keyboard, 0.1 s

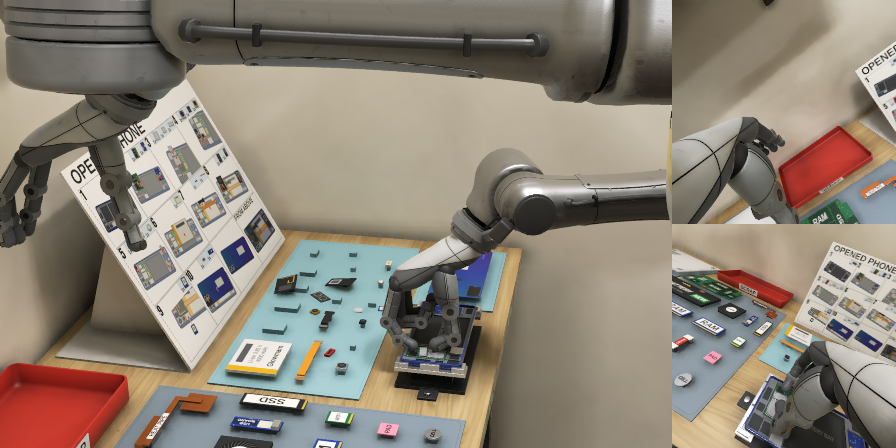R 95 696 1221, 1 97 -26, -98 6 19, 5, tips 17 36 123, 18 66 124, 7 47 79, -11 43 70. L -257 426 988, 0 100 0, 97 0 -23, 104, tips 9 10 133, 25 -112 135, 6 -113 135, -11 -113 131. Base. Camera 736, -1 39 92, 100 2 0

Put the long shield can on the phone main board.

R> r1 x1
